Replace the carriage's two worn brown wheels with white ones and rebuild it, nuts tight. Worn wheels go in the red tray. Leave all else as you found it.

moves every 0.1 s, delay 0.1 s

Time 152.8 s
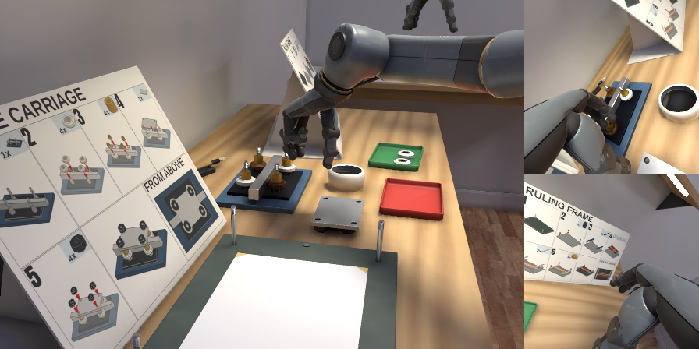C519 R608522591500600500427500568096t517487622i529606623m506607625r482607621e705512596 L524567486500600499557499418052t517489624i527419625m506421625r487460567e586510395

L474499533501526500500t500491500i500505500m500506500
L474499534501527500500t500492500i499506500m500504500
L474500535500527500500t500498499i500504499m500503499r500500499
L475500535500527500500t501487497i499511498m500508498r500500498
L476501534500526500500t500496499i500503499m500502499r500500499
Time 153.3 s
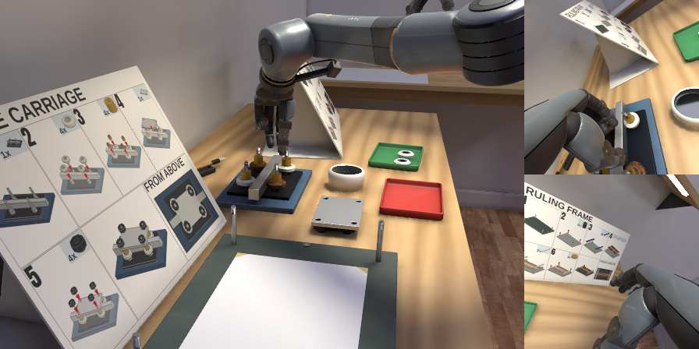C519 R608522591500600500427500568096t517487622i529606623m506607625r482607621e705512596 L512567503501600499514499401033t517478624i526428625m506430625r487460567e571511413

L480502529500523501500t501487497i500506499m500505498r500499498
L485503523500518501500t499504501i500496501m500496501r500500501
L492502512500510501500r500500501
hold
hold
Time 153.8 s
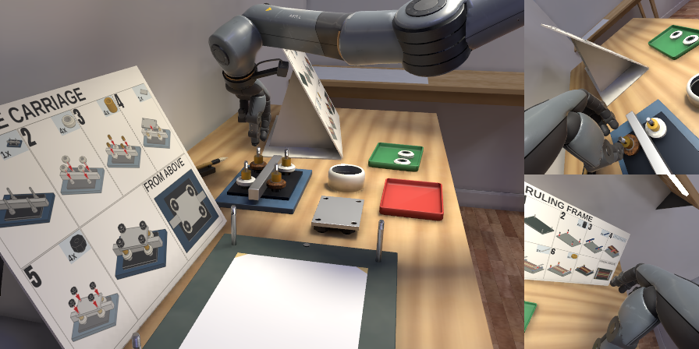C519 R608522592500600500427500568096t517487622i529606623m506607625r482607621e705512596 L502569518500600500476500403027t517474623i526431625m506431624r487460566e562512439

hold
L499500500500500500500
L500506501t500499500i500501500
L503517502t501490498i500505499m500504499r500500499
L504523501500501500500t500498500i500502500m500502500r500500501
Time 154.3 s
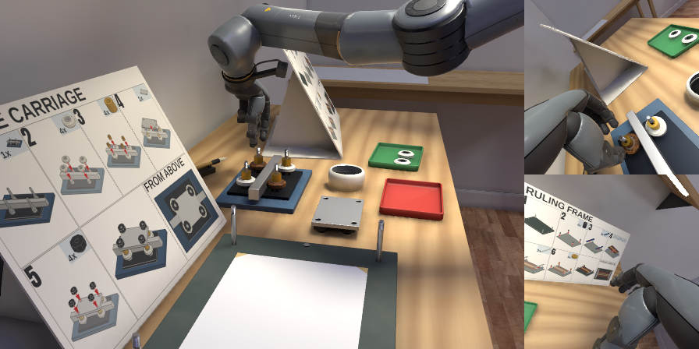C519 R608522591500600500427500568096t517487622i529606623m506607625r482607621e705512596 L502569517500600500476500403029t517476623i526430625m506430624r487460567e562513439

L502520500t501492499i500504499m500504499r500500499
L500513499t502482495i499509498m500509497r500500498
L500506500t500499500i500501500m500501500r500499500
Lt499507502i500498501r500500501
Lt499510502i500497501m500496502
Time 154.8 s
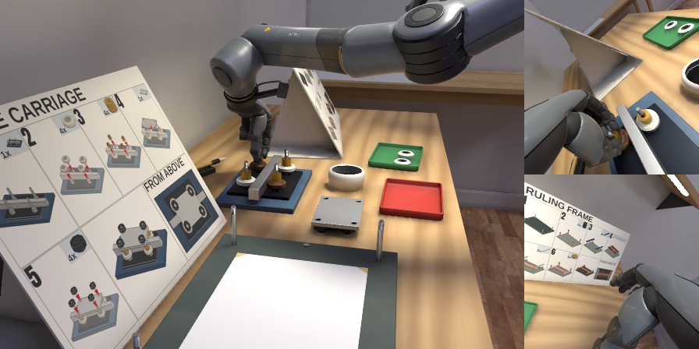C519 R608522591500600500427500568096t517487622i529606623m506607625r482607621e705512596 L503578517500600500476500403014t518466622i525436624m506436623r487460566e563516442

hold
Lt500502500
Lt500496500i500503500m500503500
Lt500494500i500505500m500505500
Lm500505500
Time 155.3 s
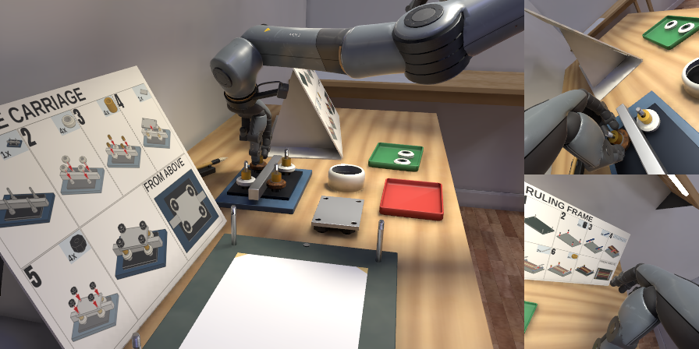C519 R608522591500600500427500568096t517487622i529606623m506607625r482607621e705512596 L503578518500600500475500403022t517473624i525434625m506434625r487460567e563516442

Lt500495500i500505500m500505500
Lt500498499i500502499m500501499
Lt501494498i500503499m500502499r500500498
Lt501490497i500505498m500504498r500500497
Lt501489497
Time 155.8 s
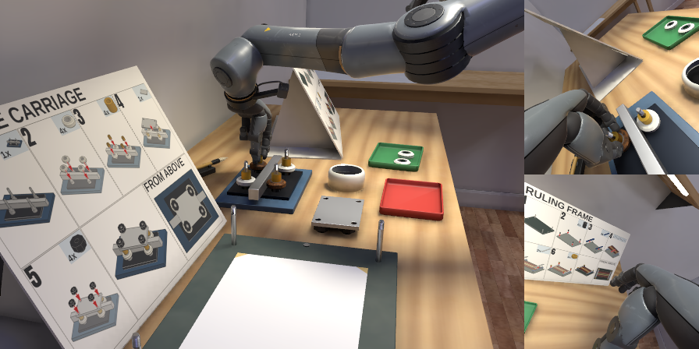C519 R608522591500600500427500568096t517487622i529606623m506607625r482607621e705512596 L503578518500600500475500403013t517468623i525438624m506439624r487460566e563516442

L500499500i500506498m500505498r500500497
L500493500r500500497
L500486500
L500478500r500500497
L503474500
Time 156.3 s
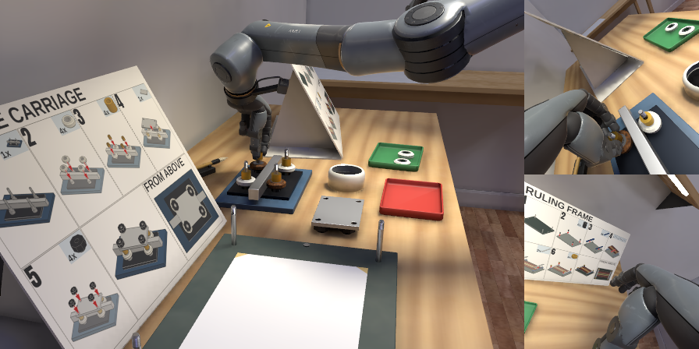C519 R608522591500600500427500568096t517487622i529606623m506607625r482607621e705512596 L503575518500600500476500403010t516466623i525439624m506440624r487460561e563515441

L519479496
L535489492r500499498e508499462
L535497492
L526503494501501499500
L513504498r500499499
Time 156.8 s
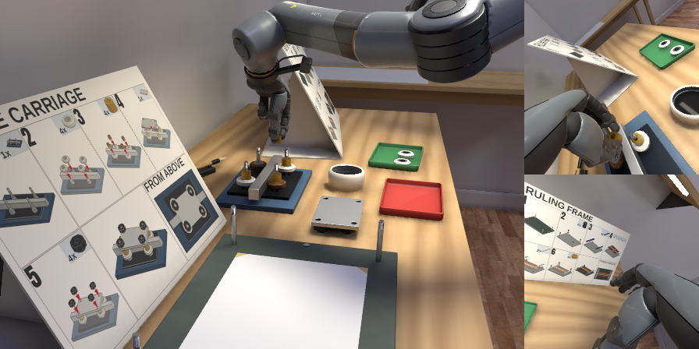C519 R608522591500600500427500568096t517487622i529606623m506607625r482607621e705512596 L516567514499600500475499403010t516466623i525439624m506440624r487459558e566514425

hold
L500500501
hold
L501500499
L501501498
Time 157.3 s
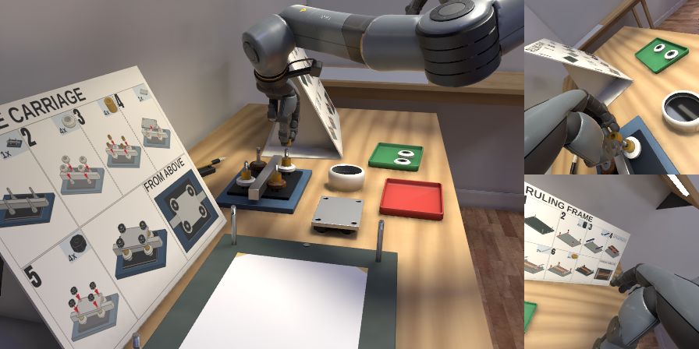C519 R608522591500600500427500568096t517487622i529606623m506607625r482607621e705512596 L517568514500600500475500403010t516466623i525439624m506440624r487458557e566514425

L500504498
L500509499
L500514499
L500514499
L500512499
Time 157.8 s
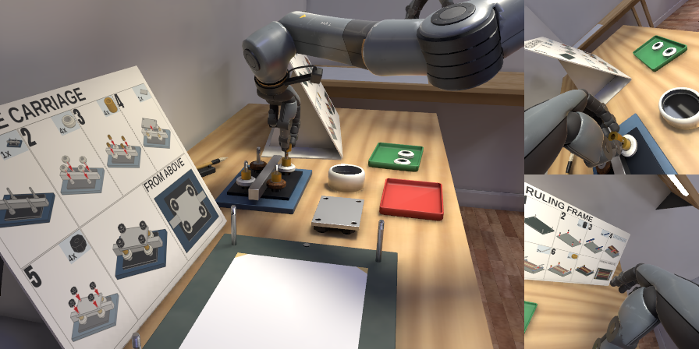C519 R608522591500600500427500568096t517487622i529606623m506607625r482607621e705512596 L518571514500600500475500403010t516466623i525439624m506440624r487458557e567515425

L501507500
hold
L500501500
hold
Lt502493498i500504499m500503499r500499499
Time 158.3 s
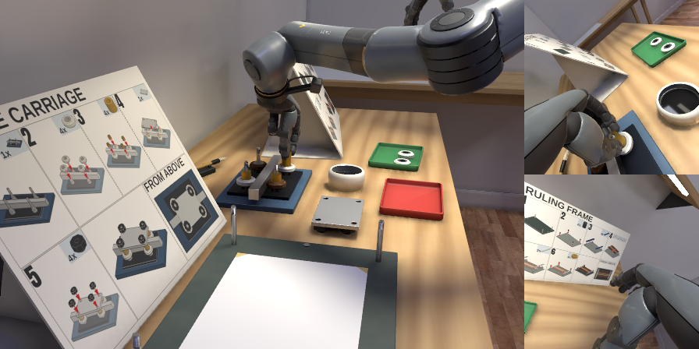C519 R608522591500600500427500568096t517487622i529606623m506607625r482607621e705512596 L518575514500600500475500403010t516466623i525439624m506440624r487458557e568516426

Lt501498500i500501500m500501500r500499500
L500500500500499500500t500501500i500499500m500499500r500501500
Lt500501500i500499500m500499500r500501501
L500500499500500500500t500502500i500498500m500498500
Lt500502500i500498500m500497500
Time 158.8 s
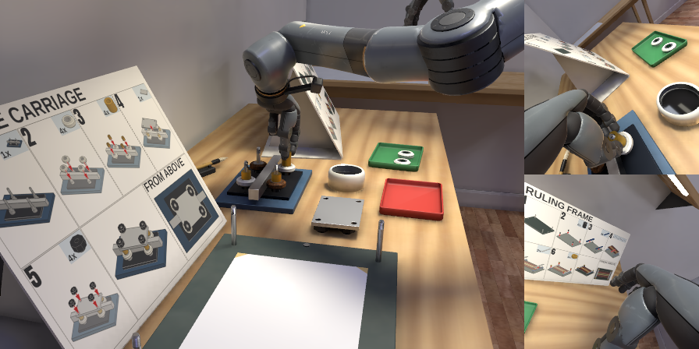C519 R608522591500600500427500568096t517487622i529606623m506607625r482607621e705512596 L518575514500600500476500403013t516468623i525438624m506439624r487458557e568516425

L500499500t500506500i501494500m500493500r500500501
L500492500t500512500i501489500m500487500r500501505
L497485501500499500500t500516500i501485500m500484500r500501505
L484482504500493500500m500489500r500501506
L470483508500487500500r500501505
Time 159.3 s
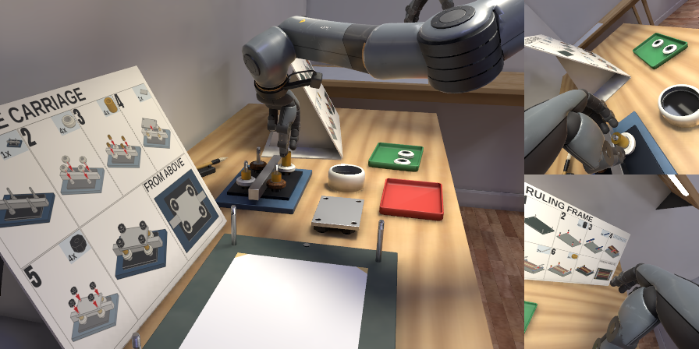C519 R608522591500600500427500568096t517487622i529606623m506607625r482607621e705512596 L516571514500600500477500403041t516482623i526424624m506423624r487459562e566515426

L467492509500487500500
L472502508500489500500t501501500r500500502
L484504504500494501500
L495501501500498501500
hold
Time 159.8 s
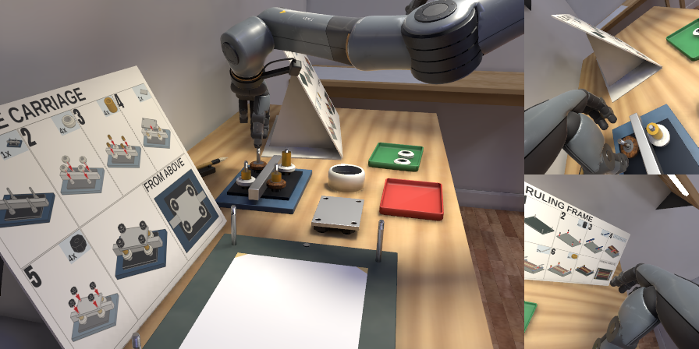C519 R608522591500600500427500568096t517487622i529606623m506607625r482607621e705512596 L503569518501600500495500400049t517486623i527420624m506421624r487460567e564514433

hold
L501515500t500497500i500503500m500502500
L501529500i500501500m500501500
L502531500t500493500i500503500m500503500r500500498
L501524500t500500501i500499500m500500501r500499500
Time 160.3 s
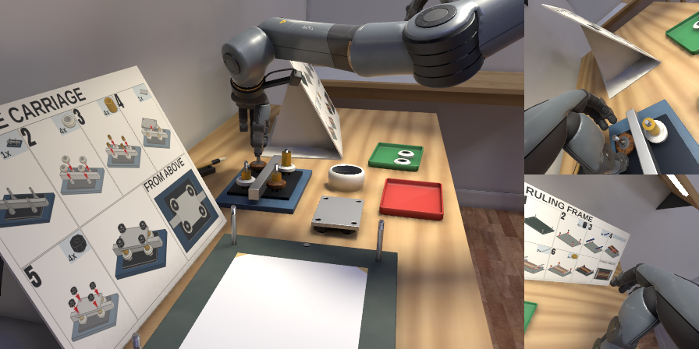C519 R608522591500600500427500568096t517487622i529606623m506607625r482607621e705512596 L503576517501600500496500400045t517484623i526422624m506422624r487460567e565517435

L501513500t500497500i500502500m500502500r500500499
L500503500t500501500r500500501
L500500500t500497499
Lt500492499i500503500m500504499r500500499
Lt500498500i500502500m500502500r500500501
